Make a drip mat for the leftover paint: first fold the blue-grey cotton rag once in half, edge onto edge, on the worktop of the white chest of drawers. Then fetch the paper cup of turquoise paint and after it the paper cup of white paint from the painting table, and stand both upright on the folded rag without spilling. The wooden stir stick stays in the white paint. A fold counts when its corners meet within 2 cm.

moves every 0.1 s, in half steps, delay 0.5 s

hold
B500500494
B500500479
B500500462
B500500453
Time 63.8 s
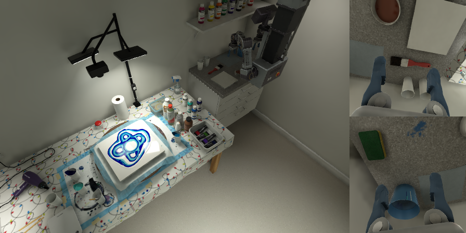C550 R699790724500600500418500442072e750726701 L626780682500600500418500442072e632713617

B500501455
B500501468
B500500486
hold
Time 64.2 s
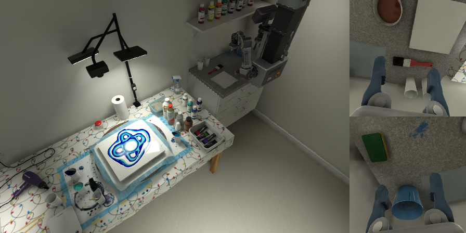C550 R703790724500600500416500446072e752726699 L628780684500600500416500446072e631713619

hold
hold
hold
R496502501500504500493 L500504502500504500493
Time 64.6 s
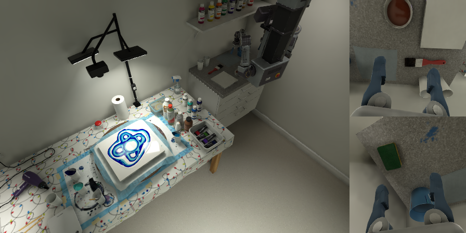C550 R715790722500600500410500456072e762726691 L636780691500600500410500456072e632713627

R478518512502522500500 L500522512500522500500
R455534523506544499486 L500544526500544500486
R442544531506558499500 L500558535500558500500
R435548534508562499489 L500562536500562500491
R435548534508562499500 L500564536500562500500
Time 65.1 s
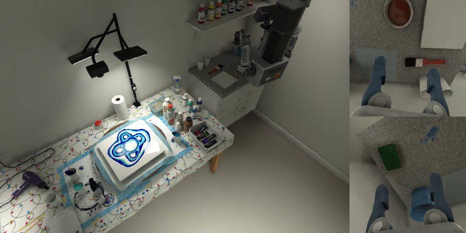C550 R715790722500600500410500456072e762726691 L636780691500600500410500456072e632713627

R435548534508564499490 L501564539502564500490
R435548536508564499500 L501564539502564500500
R435550534508564499490 L501564539502564498490
R433550533508562499500 L500564536500564498500
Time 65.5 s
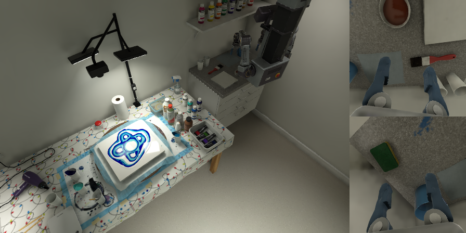C550 R709794725501600502403502476058e756727695 L636786695500600500403500476058e633715632

R435550534510564500490 L500564536500564500490
R435548534510564500500 L500564536502564500500
R435548534508564499490 L501564539502564500490
R435548534508564499500 L499564538502564500500
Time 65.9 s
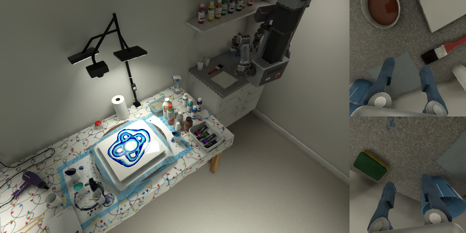C550 R698803731504600506401503516044e743730702 L636798702500600500401500516044e635720641

R440546532508560499500 L500560536502560500500
R458532521506540499500 L500542524502542500500
R478516510504520501500
hold
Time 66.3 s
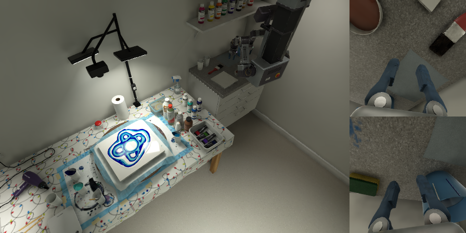C550 R686812737508599508416503553030e727737706 L636810709500600499415500553030e637727650

R500500502
hold
R500504500 L500506500
R500530502 L500532500e486516510
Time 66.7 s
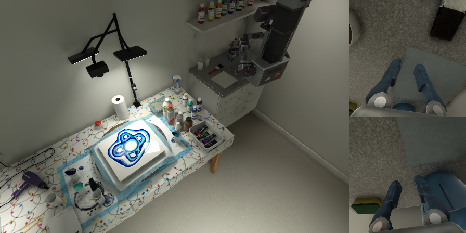C550 R675820743513599508439501580022e711747706 L636820715500600500440500580022e639736657

R500560502 L500560500e480532521
R500574502 L500574500e479542525
R500572502 L500572500500500500500
R500556502 L500558500
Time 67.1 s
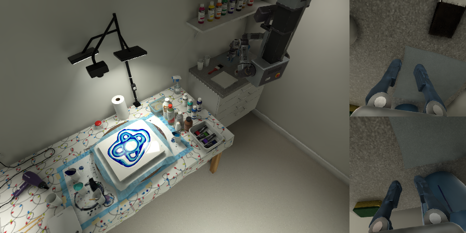C550 R675821743512599509442500581022e711748706 L636821715500600500442499581022e639736657

R498540500 L500542498
R498522500 L500522500
R498510500500500500494 L498510500500500500494
R500504500 L498506500
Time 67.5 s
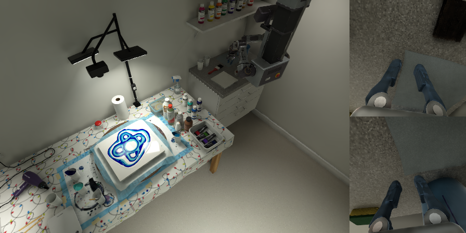C550 R675829743513599509442500581022e710752707 L636829715500600500442500581022e636741660

R500504500500500500489 L498506502500500500489
R500504500
R500504502500500500494 L500506500498500500495
R500504502 L500506500
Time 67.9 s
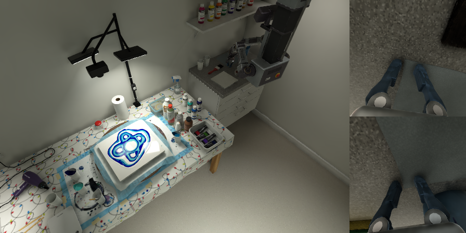C550 R674837744512599509442500581022e709757709 L636838715500600500442500581022e636746663

R500504502 L498506500
R498504502500500498495 L500506500500500498495
L498506502
hold
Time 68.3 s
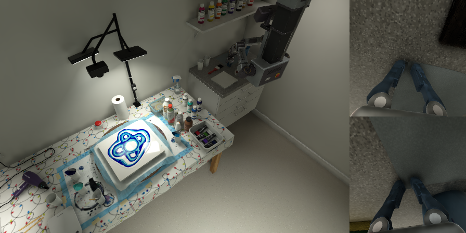C550 R674838744512599509442499581010e709758709 L636838716499600501442499581010e635746663

L500506500498500500500
L500506498
R500500502500500502500 L498502500500500500500
R489476514507500505500 L490478512510500504500
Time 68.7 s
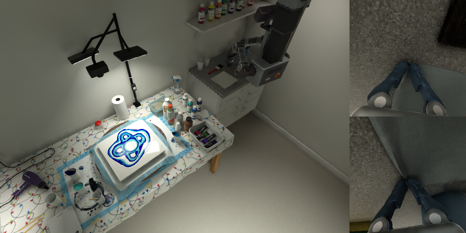C550 R674838745512599510442499581002e708758708 L635838717500600500442499581002e635747663

R479448529518500511500 L479450529521500508500
R471428540526500515500 L469428541529500511500e498456477
R470426546528498517500 L466424547531500511500e496458477
R465432549529498519500 L465430549532500514500e499466482
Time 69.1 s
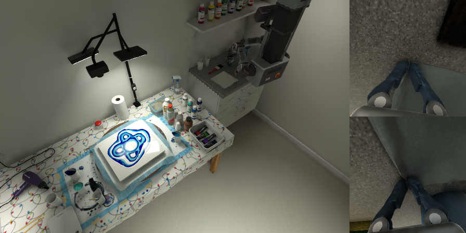C550 R673838745513599510442499581002e707758708 L635838717500600500442500581002e635747663

R465438551531498520500 L463436552534500514500e497474483
R462440554533498520500 L460440556536500514500e490480486
R463444550531498520500 L460444554536500514500e492484488
R474462536522498514500 L474460536525500510500e495490493
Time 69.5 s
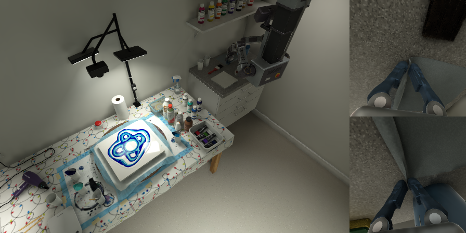C550 R670831749507598518442489581002e709754707 L632831721496599510442489581002e635743661

R489482518 L487482518
hold
hold
hold
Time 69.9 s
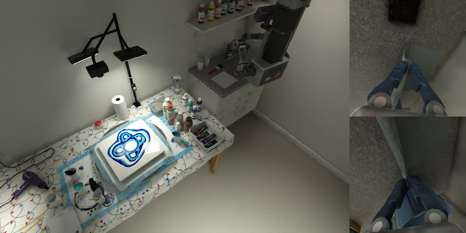C550 R664819758496593536444468576002e711749706 L625819730488594531444468576002e634738658

hold
hold
hold
hold
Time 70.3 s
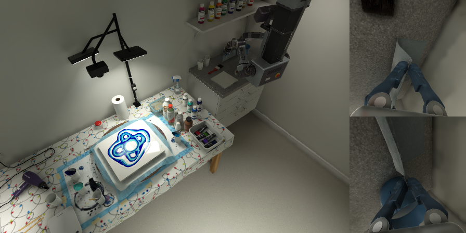C550 R661814763490589545445457572002e712748706 L622814735484590541445458572002e633737657

R484524524509500506500 L484524522502500500500
R465548549517498509500 L468548545504500503500
R454564565524498514500 L455564561506500503500
R452566567526496515500 L453566563
R457562560524496514500 L458562558508500503500
R462554554522498512500 L463556552510500504500
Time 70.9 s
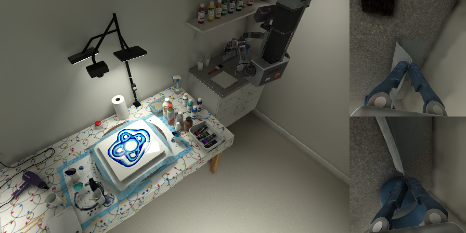C550 R661814763490589545445457572002e712748706 L622814735484590541445458572002e633737657

R467548549518498511500 L468548547511500504500
R476546545515500509500e452614463 L471544542513500504500
R479530529511498506500e462600461 L479530529
R484510511508498503510e476562472 L487516514506500503510
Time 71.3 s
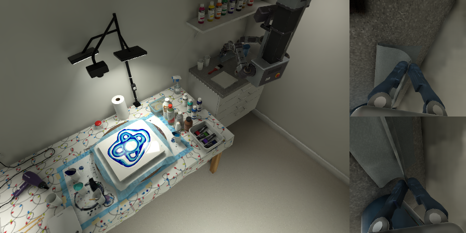C550 R653825774483581556448444565002e706759707 L614825746483589542446456571002e631750664

R489498504504498501508e495520491 L493504505504500503508
R497494504502500500516e502494502 L498496502502500500515
R500492502e503482507 L500492500
R500490500500500500511e505478507 L500490500500500500512
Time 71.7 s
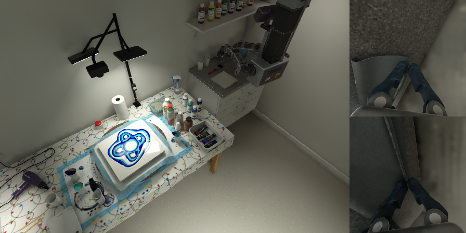C550 R648834783478575563451436559002e698777704 L608834754481586548447450569002e629768668

R500486500 L500488500
R500484500 L500484500
R507464493498496498500 L505468493498498498500
R516438480495490493500 L511446484496494497500
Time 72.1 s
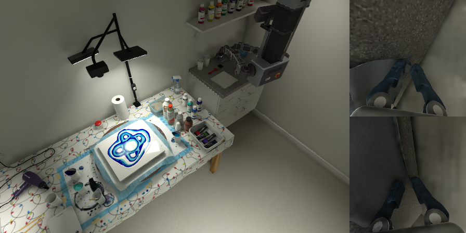C550 R646834783477573565451434557010e695783700 L607834755481585549447449568011e629772668

R523422463493484491500 L515434470495492495500
R531428451492482490507 L517434458495492495505
R534448443490478488500 L515446446493490495500
R534464443486472485512 L514460444489484492511
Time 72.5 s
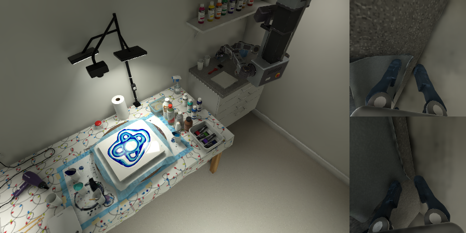C550 R646832783477573565451434557022e696779702 L607832755480585549447449568022e629770668

R537472439485468481500 L511468435486480487500
R545470429483466479509 L512468421484478487509
R552468420483466479500 L512466409484478487500
R555466416481464479507 L513464403484478487507
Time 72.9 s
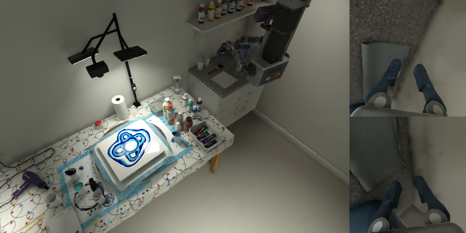C550 R651820777475576560443439554022e705760707 L610821749480586546443451566022e629755666

R557466416481464479500 L515464403484478487500e485434445
R555464416481466479507 L513462403484478487506
R555466414483466479500 L513462403484478487500
R557466414483466479506 L513462403484478487507
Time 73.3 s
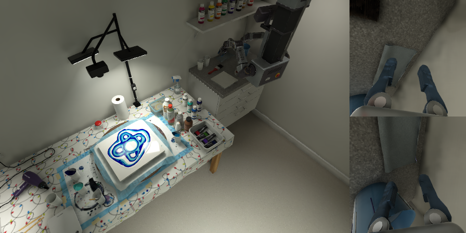C550 R658813765473584548426450546039e716746707 L612814737481591537432460562039e630742660

R557466414483466479500 L515464403484478487500
R557464416482466477507 L515464403484478487508
R557464416482464477500 L515464403484478487500
R557464416481464479507 L513462403484478487507
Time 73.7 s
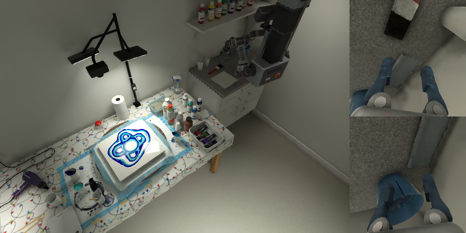C550 R668807750476591534412464532051e727734704 L614807719484595527422471555049e627729650

R557464416481466479500 L514462405484478487500
R557464414481466479506 L514462405484478487507
R557464416484466477500 L515462403482478487500
R557464416484466477500 L514464405482480487500e476488425
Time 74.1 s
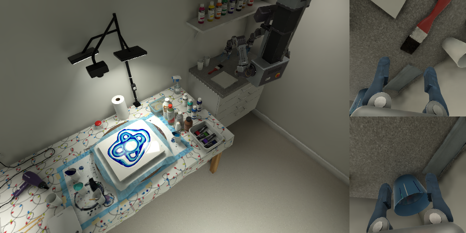C550 R678800734482596520403479515061e736726698 L617801702489598517413482546061e625720638

R543472436487474483500e521486471 L510472429488484490500e475496443
R524484466e512496490 L505484460e483500471
R510494490495496495500
L500500498
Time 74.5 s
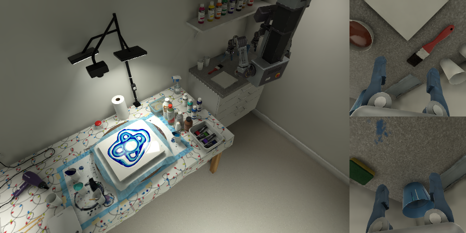C550 R688794719491599508401492494072e743720690 L619794684495600507406492534072e623714624

L500500500498500500500
hold
hold
hold
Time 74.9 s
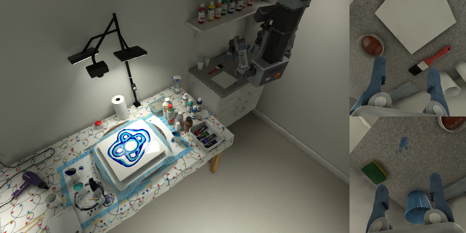C550 R695789709499600501402499481072e748717684 L621789673500600501404499526072e619712613

B500502501
B499506503
B497512506
B496518509
B495523512
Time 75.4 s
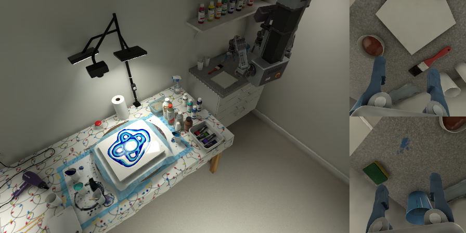C550 R695789709500600500402500481072e748717684 L621789673500600500404500526072e619712613

B494528515
B492533518
B491538520
B490543522
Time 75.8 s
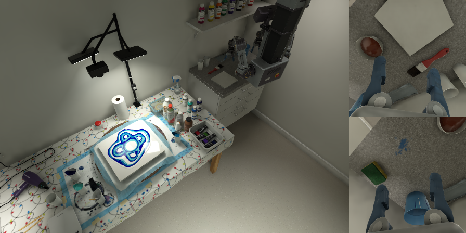C550 R693789708500600500402500480072e745717683 L619789671500600500403500525072e617712611

B489547525
B488551527
B487555529
B486559530
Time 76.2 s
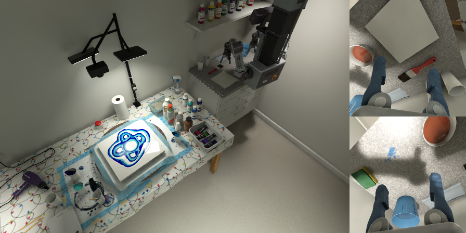C550 R679789700500600500403500476072e733717677 L607789660500600500402500521072e608712600

B485561532
B485563533
B484566535
B483568536
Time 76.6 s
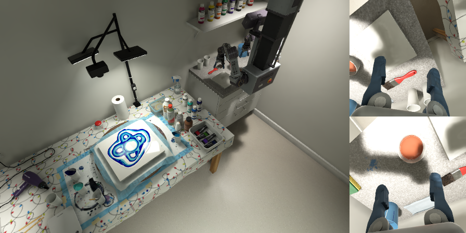C550 R657789685500600500405500468072e712717666 L588789639500600500401500514072e594712580

R498502498 B483569536
B483570536
B483571537
B482571538
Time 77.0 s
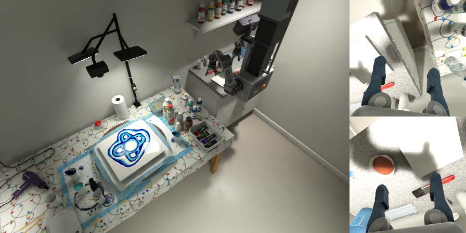C550 R630789663500600500409500459072e687717650 L565789611500600500400500504072e577712552

B482570537
B483569536
B484568536
B484566535
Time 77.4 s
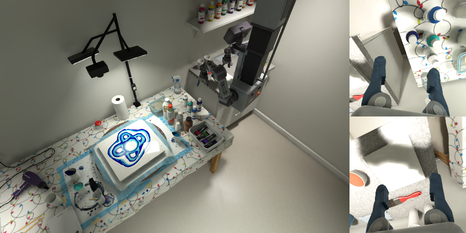C550 R601789635500600500414500449072e659717628 L544789576500600500400500493072e562712519

B484564534
B485562532
B486559531
B487555529
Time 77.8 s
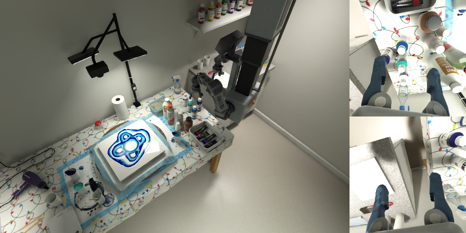C550 R576789603500600500420500440072e634717603 L525789537500600500402500482072e550712483

B488552527
B489548525
B490544523
B491539521
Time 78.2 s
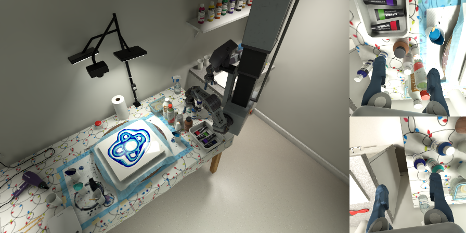C550 R556789571500600500427500432072e614717578 L513789501500600500404500471072e543712449

B492534518
B493529515
B494524513
B496519510
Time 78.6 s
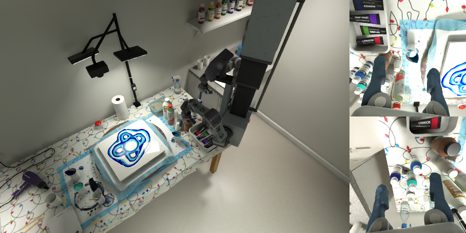C550 R542789544500600500433500426072e600717555 L505789470500600500407500463072e540712421

B497514507
B498508504
B500503502
B504501502
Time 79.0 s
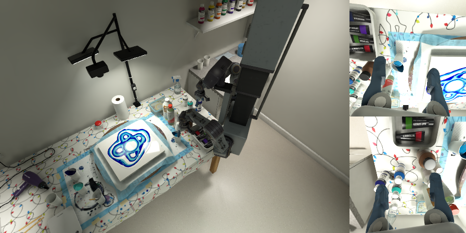C550 R535789525500600500437500422072e591717540 L502789450500600500409500458072e539712403

B509502505
L498500500 B515505509
B521507512
B527509515
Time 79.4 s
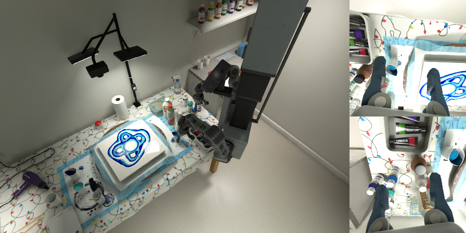C550 R532789517500600500439500421072e588717533 L501789441500600500410500456072e539712395

B532510518
B536512521
B540514524
B545515527
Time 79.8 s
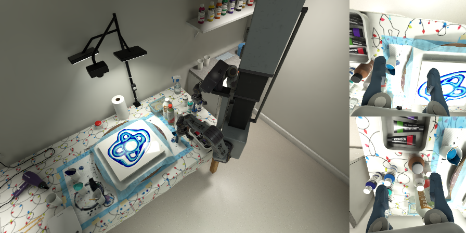C550 R527789517500600500440500420072e583717534 L497789440500600500411500454072e536712395

B550517529
B553518531
B556519533
B560520535
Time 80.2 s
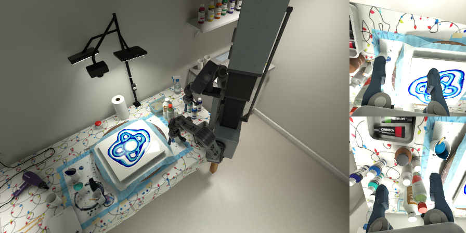C550 R509789514500600500445500417072e564717534 L483789436500600500414500450072e525712393

B562522536
B564523538
B566523539
B567523540
